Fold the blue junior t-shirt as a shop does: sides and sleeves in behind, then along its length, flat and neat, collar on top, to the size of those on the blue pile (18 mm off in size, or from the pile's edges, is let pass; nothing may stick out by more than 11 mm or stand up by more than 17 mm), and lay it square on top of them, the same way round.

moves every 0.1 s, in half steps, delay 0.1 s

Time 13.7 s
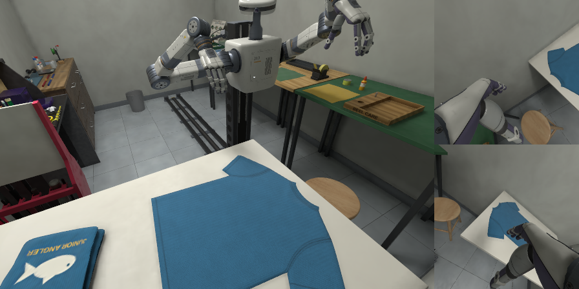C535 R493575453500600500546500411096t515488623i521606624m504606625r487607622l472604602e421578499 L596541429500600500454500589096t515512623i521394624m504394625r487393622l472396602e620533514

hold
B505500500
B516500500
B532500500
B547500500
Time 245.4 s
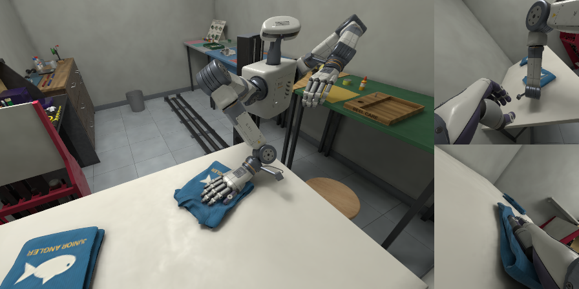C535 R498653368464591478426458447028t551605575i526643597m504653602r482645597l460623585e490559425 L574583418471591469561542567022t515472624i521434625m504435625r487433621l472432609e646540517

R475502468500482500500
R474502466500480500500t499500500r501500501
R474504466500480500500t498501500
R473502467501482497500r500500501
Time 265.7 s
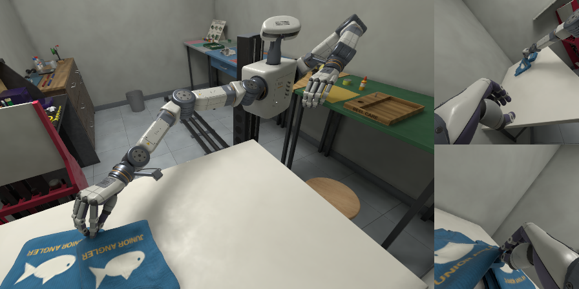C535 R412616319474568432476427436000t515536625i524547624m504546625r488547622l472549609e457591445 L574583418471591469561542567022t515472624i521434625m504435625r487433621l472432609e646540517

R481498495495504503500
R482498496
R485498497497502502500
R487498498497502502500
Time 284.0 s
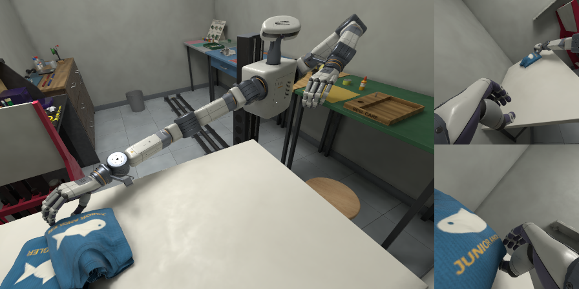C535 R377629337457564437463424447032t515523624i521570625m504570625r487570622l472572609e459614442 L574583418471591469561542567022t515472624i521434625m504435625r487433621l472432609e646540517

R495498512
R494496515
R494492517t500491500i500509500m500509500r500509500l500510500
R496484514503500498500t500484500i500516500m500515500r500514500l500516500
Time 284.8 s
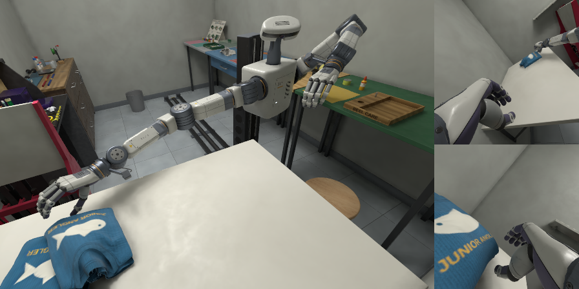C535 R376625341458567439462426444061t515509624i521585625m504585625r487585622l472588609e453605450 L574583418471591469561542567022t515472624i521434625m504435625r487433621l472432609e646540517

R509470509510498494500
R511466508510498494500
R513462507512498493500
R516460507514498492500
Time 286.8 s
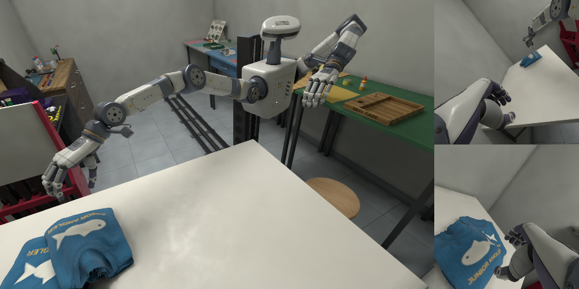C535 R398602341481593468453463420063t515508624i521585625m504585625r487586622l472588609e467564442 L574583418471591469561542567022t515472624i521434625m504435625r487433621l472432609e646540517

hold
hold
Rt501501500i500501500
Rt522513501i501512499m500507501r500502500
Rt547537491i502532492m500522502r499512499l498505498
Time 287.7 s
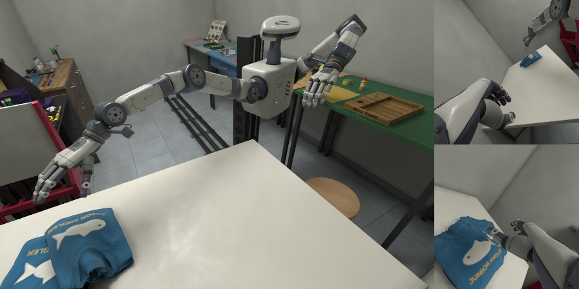C535 R398602341481593468453463420047t575575594i525634606m504640615r484626613l465608599e467564442 L574583418471591469561542567022t515472624i521434625m504435625r487433621l472432609e646540516

Rt485517488i501506494m500508491r499510491
Rt491505498i501505495r499507493l499504495
Rm500505496l499503496
R503506496m500502499r500503497
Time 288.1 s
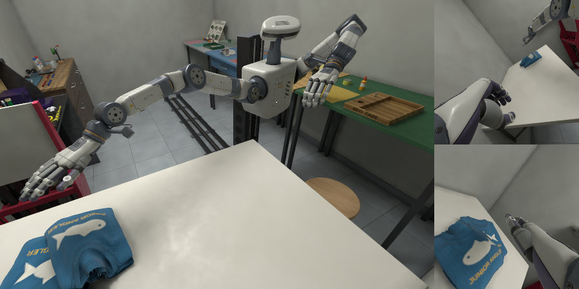C535 R398602342481593468453463420030t557603574i527643598m504652602r482643599l460621587e467564442 L574583418471591469561542567022t515472624i521434625m504435625r487433621l472432609e646540517

R507514492500498500500
R510522490
R512524489500496500500m500500499
R512526489
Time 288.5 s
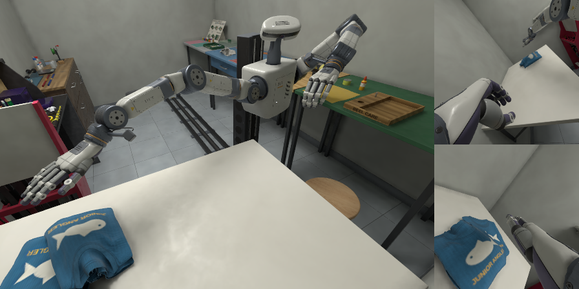C535 R399605340481593468453463420030t555604574i527643597m504653602r482645598l460623585e467565441 L574583418471591469561542567022t515472624i521434625m504435625r487433621l472432609e646540517

R514528488498496501500m500500499e505504488
R513530486e506506490
R513532486499496503500e506506490
R515534485e502510492
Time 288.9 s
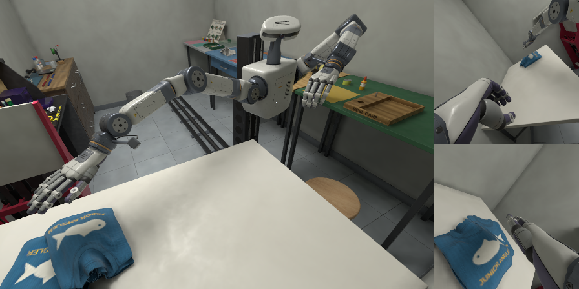C535 R402610338481592467455462419030t555604574i527643597m504653602r482645598l460623585e468566440 L574583418471591469561542567022t515472624i521434625m504435625r487433621l472432609e646540517

R516534487499496503500e502508492
R516536487498496501500
R516538487498496501500
R516538487498496501500
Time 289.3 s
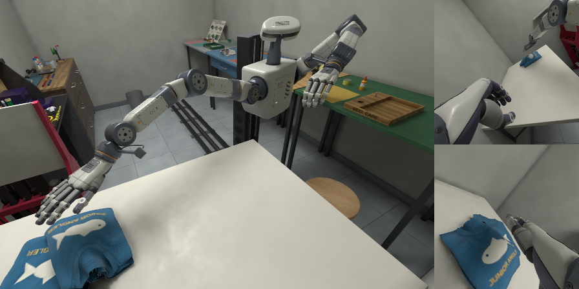C535 R405616335481592466458461418030t555604574i527643597m504653601r482645598l460623585e468567439 L574583418471591469561542567022t515472624i521434625m504435625r487433621l472432609e646540517

R516540487498496501500
R514538488498496501500
R512538489498496501500
R513540490500496500500
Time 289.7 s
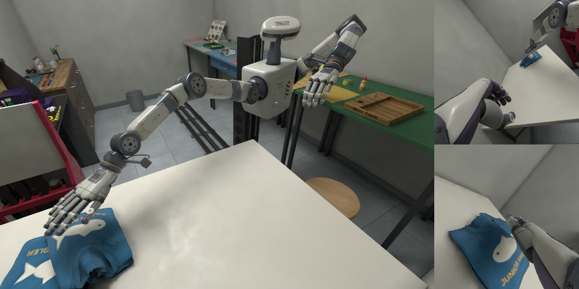C535 R407624333481592464460460418030t555604574i527643597m504653601r482645598l460623585e467571438 L574583418471591469561542567022t515472624i521434625m504435625r487433621l472432609e646540517

R511540491501496502500
R510538492499496503500
R510536492498496501500
R509534495498496501500
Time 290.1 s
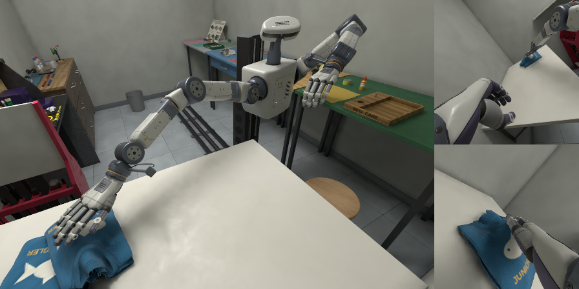C535 R409631331481591464463459417030t555604574i527643597m504653601r482645598l460623585e466574437 L574583418471591469561542567022t515472624i521434625m504435625r487433621l472432609e646540517

R507534496
R506532499
R503528498498498501500
R504526500
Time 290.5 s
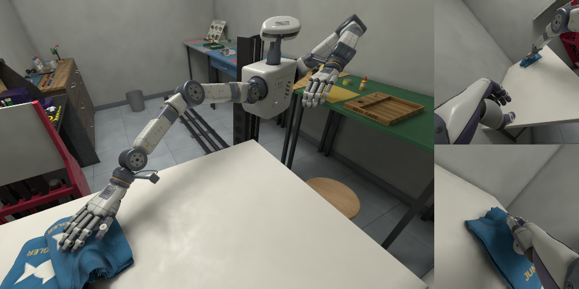C535 R411637330481591463464459416030t555604574i527643597m504653601r482645598l460623585e465578437 L574583418471591469561542567022t515472624i521434625m504435625r487433621l472432609e646540517

R503520501500496500500
R503512501
hold
hold
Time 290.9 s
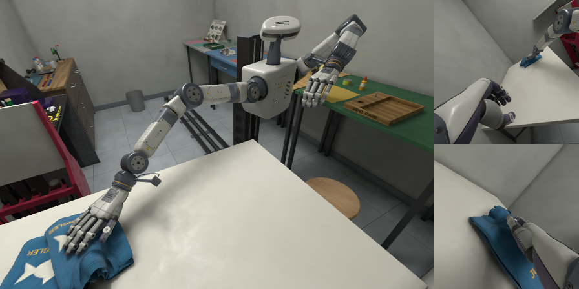C535 R411640330482591462466458416030t555604574i527644596m504653601r482645597l460623585e464581438 L574583418471591469561542567022t515472624i521434625m504435625r487433621l472432609e646540517

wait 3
R497504499i500499501
hold
hold
R500502500
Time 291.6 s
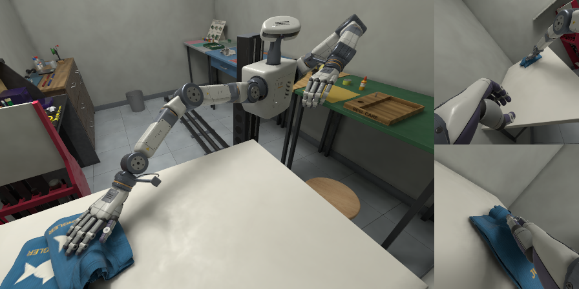C535 R411640330482591462466458416030t555604574i527644596m504653601r482645597l460623585e464581438 L574583418471591469561542567022t515472624i521434625m504435625r487433621l472432609e646540517

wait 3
Ri501499502
R500502500
R500504500
R501508502i500499501
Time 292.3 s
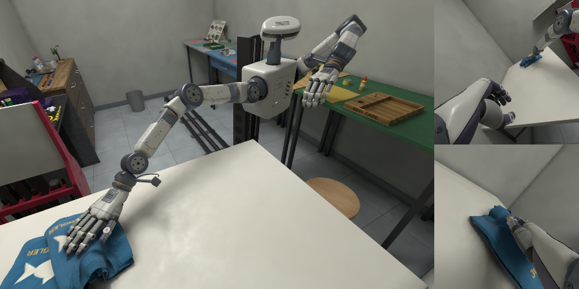C535 R411640330482591462466458416030t555604574i527644597m504654601r482645597l460623585e463581438 L574583418471591469561542567022t515472624i521434625m504435625r487433621l472432609e646540517

R501512502i500499501
R501514502
R501514502m501500501
R503516501i500498502
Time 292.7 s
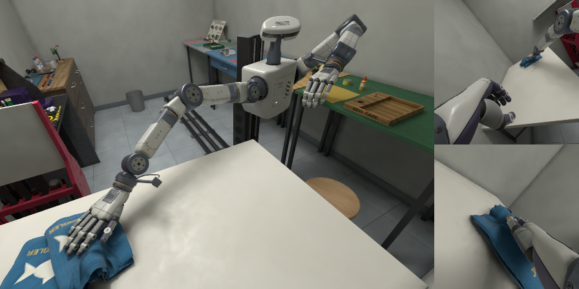C535 R411641331482591462466458416031t555604574i527644596m504654601r482645597l460623585e463582438 L574583418471591469561542567022t515472624i521434625m504435625r487433621l472432609e646540517

R503516501m501499502
R503514501502500499500i500497503m500498503r500499502
R500512500i500496503l501499501
Ri500496504r500498503
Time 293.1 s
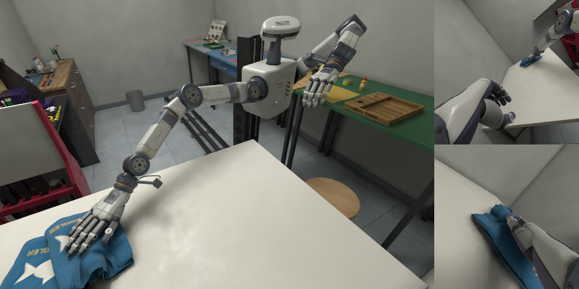C535 R411642331481590461466457416032t555604574i527645595m504655600r483646596l460623584e463582438 L574583418471591469561542567022t515472624i521434625m504435625r487433621l472432609e646540517

Rm500499501r499499502
Ri501496504l500499501
Ri501496505
Rr499500500
Rm500500499r499500499l500500501
Rm500500498r499500499
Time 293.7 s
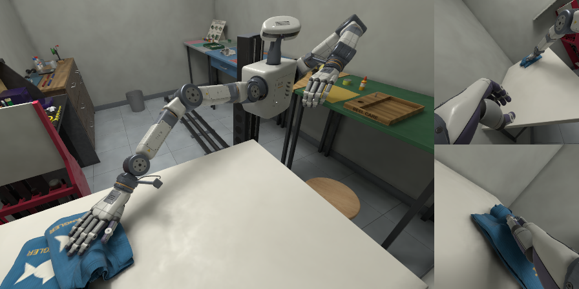C535 R411642331481590461466456417030t555604574i527644596m504654602r482646597l461623585e463582438 L574583418471591469561542567022t515472624i521434625m504435625r487433621l472432609e646540517

Ri500496504m500500498r499500499l499499502
Rm500500497r499500498
Ri500496504m500501496r499500498l499500500
Rm500502495r499500498l500499500
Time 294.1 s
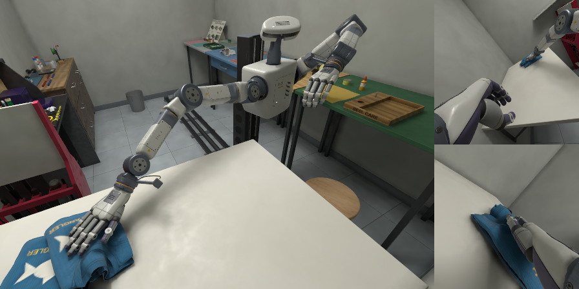C535 R411642331481590461466456417031t555604574i527643596m504655601r482646596l460623586e463582438 L574583418471591469561542567022t515472624i521434625m504435625r487433621l472432609e646540517

Rm500500498r499498500
Ri500496505m500500499r499497502l500499500
Rm500498504r500496504
Ri499496506m500501501l500500501
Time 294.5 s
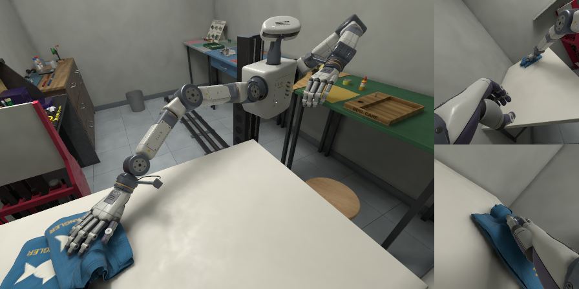C535 R411642331481590461466457417031t555604574i527644596m504655597r482645595l460623585e463583438 L574583418471591469561542567022t515472624i521434625m504435625r487433621l472432609e646540517

Rm500500502
Rm500498504r500497504
Ri500497504m500497504r500496505
Rr500496506
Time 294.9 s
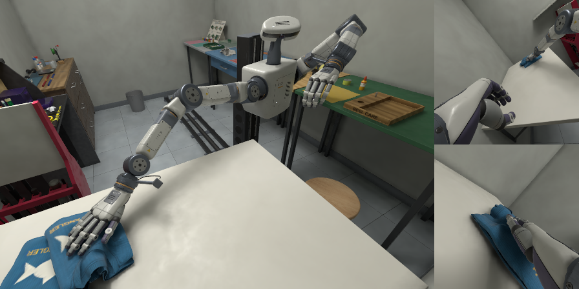C535 R411642331481590461466456417031t555604574i526644597m504655600r482644596l460623585e463583438 L574583418471591469561542567022t515472624i521434625m504435625r487433621l472432609e646540517

Ri500498502l500499501
Rr500498504
Rr500499502l500499500
Ri500498502
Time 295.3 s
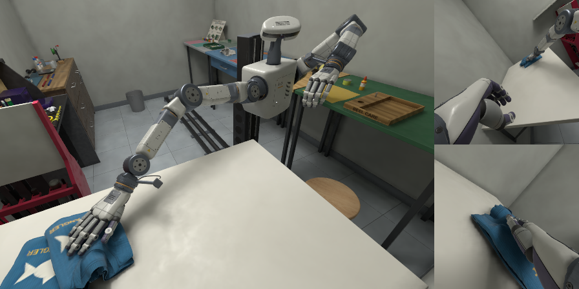C535 R411642331481590460466456417030t555604574i526643598m504654601r482644599l460623586e462583439 L574583418471591469561542567022t515472624i521434625m504435625r487433621l472432609e646540517

Ri500498501m500499502r500499501
Ri500498501
Ri501499500m500498502
Ri501500498
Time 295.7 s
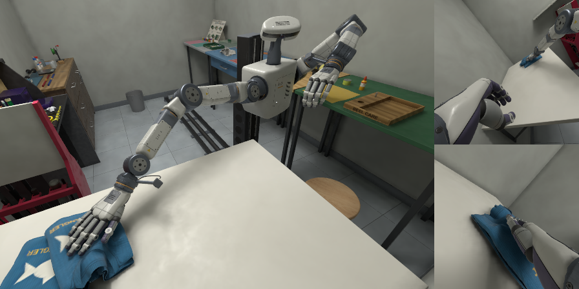C535 R411642331481590460466456417030t555604574i526643598m504654602r482645598l460623585e462583439 L574583418471591469561542567022t515472624i521434625m504435625r487433621l472432609e646540517

Ri501501496
Ri501502495r500499501
Ri501502494m500499501
Ri500500498
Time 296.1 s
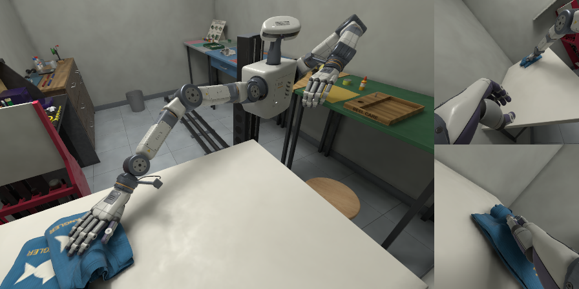C535 R411642331481590461466456417031t555604574i527645593m504654601r482645597l460623585e462583438 L574583418471591469561542567022t515472624i521434625m504435625r487433621l472432609e646540517

Ri500499501
Ri500498503
Ri500498504m500498502l501500502
Ri500497505r500498502
R502508499503500498500i500497505m500498503
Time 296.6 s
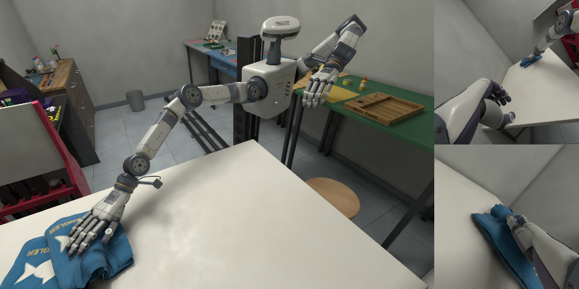C535 R411643331481590461466457416031t555604574i527646592m504654601r482645597l460623584e463583438 L574583418471591469561542567022t515472624i521434625m504435625r487433621l472432609e646540517

R501506497503502498500i500497505m500498503r499497502
R499504494503504498500i500497505l500499501
R497504490503504498500i500496505m500497503
R496506489503506498500
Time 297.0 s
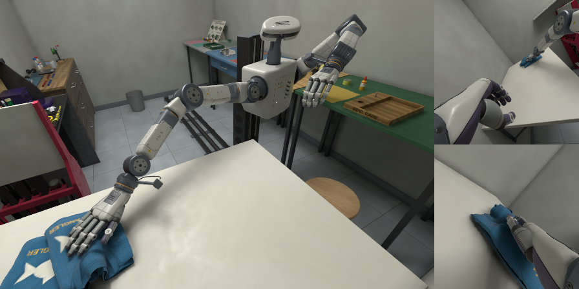C535 R411642330480590461465457417031t555604574i527645595m504654602r482644597l461623585e464582437 L574583418471591469561542567022t515472624i521434625m504435625r487433621l472432609e646540517

R495508487503506498500r500498503l499499501
R493508488503508498500r500500501
R492508486m501500500r500499502
R493508488502506499500m500500499r500501500l499500500
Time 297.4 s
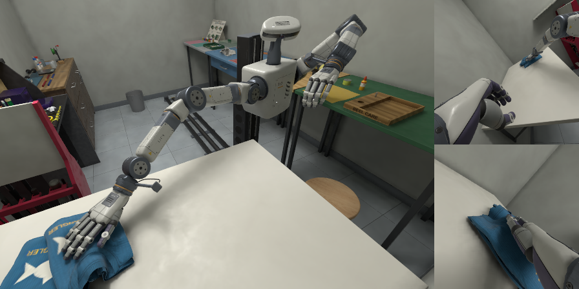C535 R410642328479590463462457418029t555604574i527643597m504652604r482643599l460622586e467583434 L574583418471591469561542567022t515472624i521434625m504435625r487433621l472432609e646540517

R495508487502506499500m500501499l500500499
R496506489502508499500
R494506490m500501499r501500500
Ri499499501
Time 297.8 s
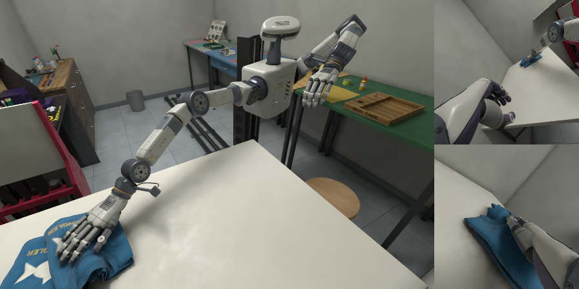C535 R409642326477590463459457420029t556604574i527642598m505653602r482645598l460622585e470585430 L574583418471591469561542567022t515472624i521434625m504435625r487433621l472432609e646540517

R495506496
Ri499500500r500500499
Rl500500501
hold
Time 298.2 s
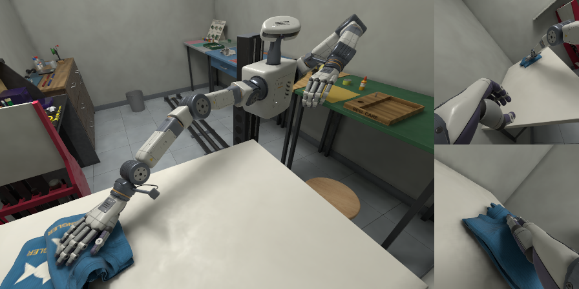C535 R409643325477590464458457420029t556603574i527642598m505653602r483645598l460623585e470587429 L574583418471591469561542567022t515472624i521434625m504435625r487433621l472432609e646540517

Rt500501500
Ri500500501l501499501
hold
Rt500500499
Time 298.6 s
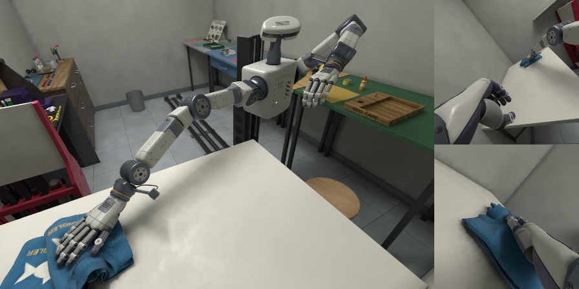C535 R409643325477590464458457420030t556604574i527643597m505653602r483645597l460623585e470587429 L574583418471591469561542567022t515472624i521434625m504435625r487433621l472432609e646540517

Rt499500500i500499501
hold
hold
hold
Ri500499500l500500501
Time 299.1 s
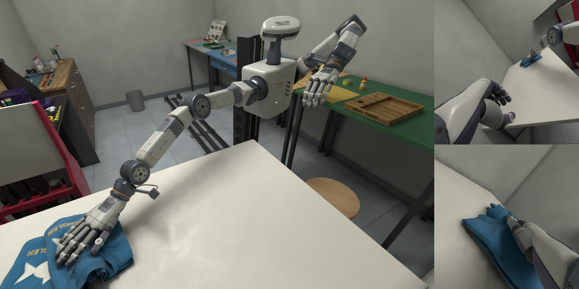C535 R409642325477590464458457420029t555604574i527643598m505653602r483645597l461623585e470587429 L574583418471591469561542567022t515472624i521434625m504435625r487433621l472432609e646540517

Ri500500499
R501498502i500500499
R501490502503500498500i500499498
R499480503505502497500l499499500e511482491
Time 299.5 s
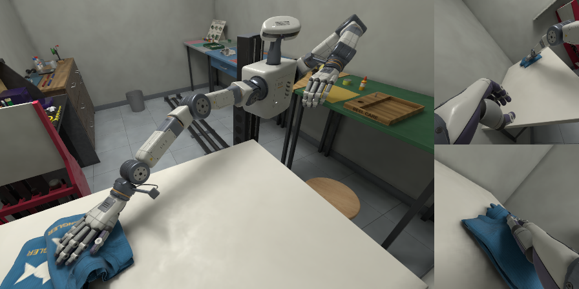C535 R409642325477590464458457420029t555604574i527642599m505653602r483645597l461623586e471587429 L574583418471591469561542567022t515472624i521434625m504435625r487433621l472432609e646540517

R498472501505502497500i500501496e516482491
R497462504503502498500i500502496e513476490
R498458505503500498500i500500501l500499500
R496456509505502497500l500502497
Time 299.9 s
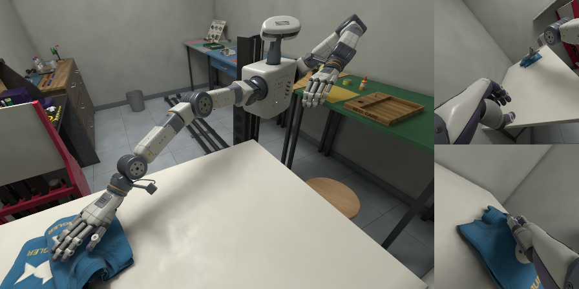C535 R408637325478592467456460419029t555604574i527643595m505653602r483645597l460620589e473584428 L574583418471591469561542567022t515472624i521434625m504435625r487433621l472432609e646540517

R494456510i500499503l500503496
R493458516505502497500i500499502
R494458517i500500501
R491458521505502497500i500501499
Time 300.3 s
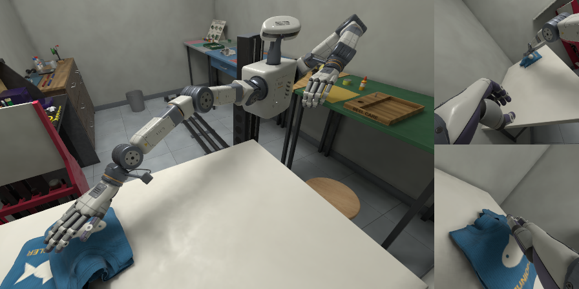C535 R407629328480593470455463419029t555604574i527642598m505653602r483645597l461620589e474579428 L574583418471591469561542567022t515472624i521434625m504435625r487433621l472432609e646540517

R490460524505502497500
R489464525505502497500
R490468526503502498500
R490472526503502498500
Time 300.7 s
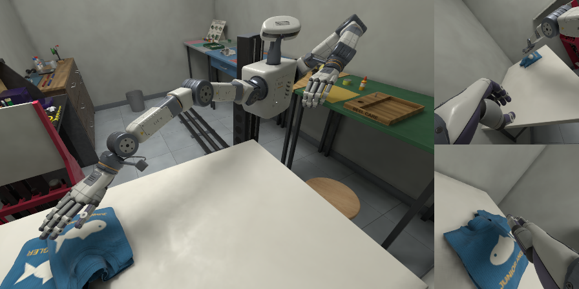C535 R406621332481594472453467418029t555604574i527643597m505653602r483645597l461620588e474573430 L574583418471591469561542567022t515472624i521434625m504435625r487433621l472432609e646540517

R491474525503500498500
R491480521503500498500
R493484520503500498500
R494490515
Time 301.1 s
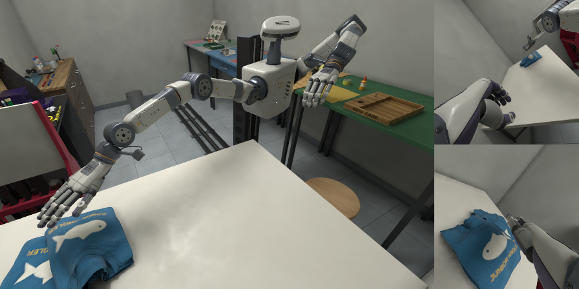C535 R404617337482595474453469418029t555604574i527643597m505653602r483645597l461621588e473568433 L574583418471591469561542567022t515472624i521434625m504435625r487433621l472432609e646540517

hold
R498498501
hold
hold
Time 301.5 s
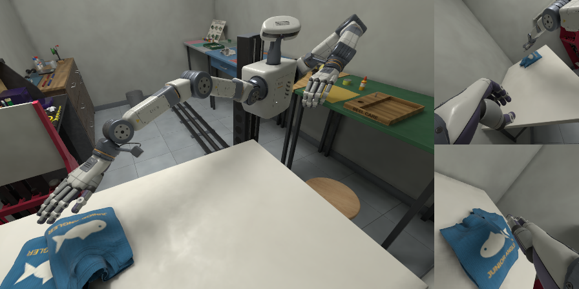C535 R403616338482595475452470418029t555604574i527643597m505653602r483645597l461621588e473567434 L574583418471591469561542567022t515472624i521434625m504435625r487433621l472432609e646540517

R502506499
R504510500498500501500
R506516499
R508518498498498501500
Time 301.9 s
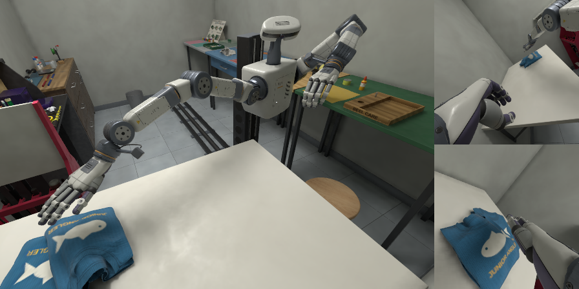C535 R404617338482595475452469418029t555604574i527643597m505653602r483645597l461621588e473567434 L574583418471591469561542567022t515472624i521434625m504435625r487433621l472432609e646540517

R507522496498496501500
R508526498497496502500
R507526496
R510526497497498502500l500499501
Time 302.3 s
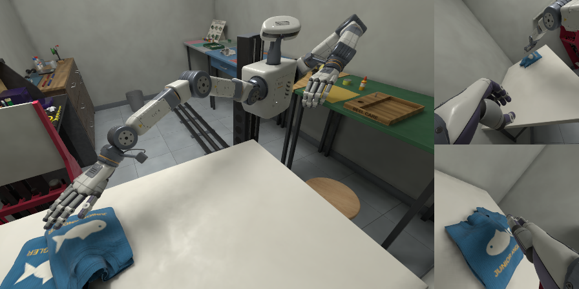C535 R405621337482594473454467417029t555604574i527643597m505653602r483645597l461621588e472567435 L574583418471591469561542567022t515472624i521434625m504435625r487433621l472432609e646540517

R509526495497498502500l500502497
R509530495497496502500
R507530496497496502500
R507532496497496502500
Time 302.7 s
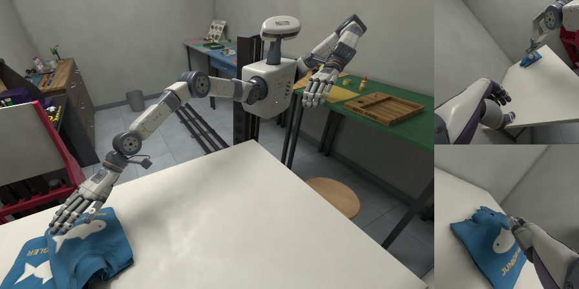C535 R407626336481594470456465417029t555604574i527643597m505653602r483645597l461620589e471567435 L574583418471591469561542567022t515472624i521434625m504435625r487433621l472432609e646540517

R507532496
R506530494497496502500l499502497
R504530495
R504532495497496502500
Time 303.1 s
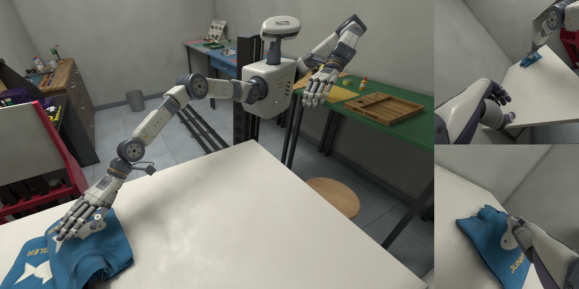C535 R408632335481593468459463417029t555604574i527643597m505653602r483645597l461621588e469570436 L574583418471591469561542567022t515472624i521434625m504435625r487433621l472432609e646540517

R503530496497496502500
R504528495
R502528495497498502500
R500526496497498502500
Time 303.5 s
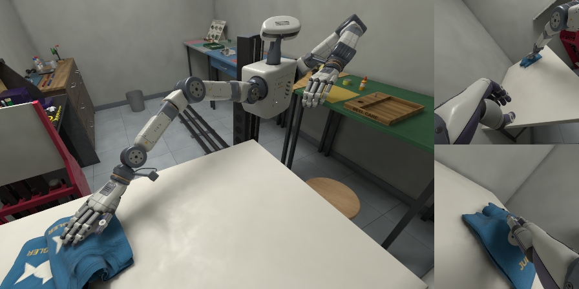C535 R409638335480592466461461417029t555604574i527643597m505653602r483645597l461620588e466574437 L574583418471591469561542567022t515472624i521434625m504435625r487433621l472432609e646540517

R500524496
R498522497498498501500
R500520496498498501500
R500522496i501499501l500503496
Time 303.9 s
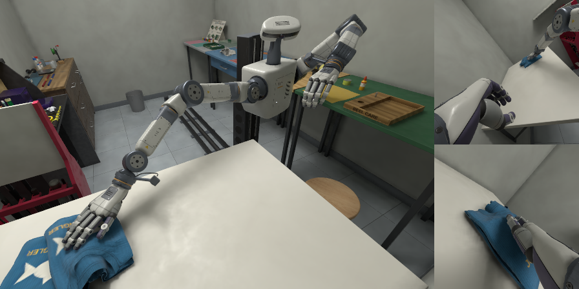C535 R408641334480591463462458418030t555604574i526644595m505653601r482645597l461621588e464578438 L574583418471591469561542567022t515472624i521434625m504435625r487433621l472432609e646540517

R501518497500498500500i501499502m500500501r500500501
R501514497502498499500i501498503l499503495
Rl500500498
Ri501497504r500498502l500500498
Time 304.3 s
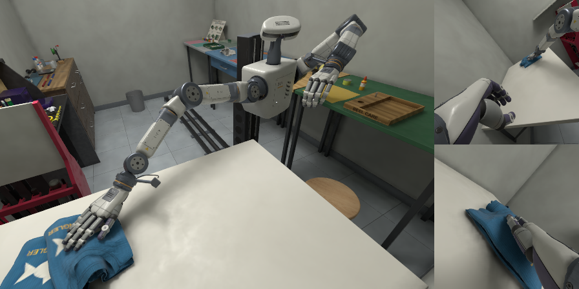C535 R408642333479590462463456418031t555604574i526645595m504655601r482646596l460622587e463581439 L574583418471591469561542567022t515472624i521434625m504435625r487433621l472432609e646540517

Ri501497504l500501497
Ri501496504m500498502l499503493
Ri501496504l499502495
Rl499504492
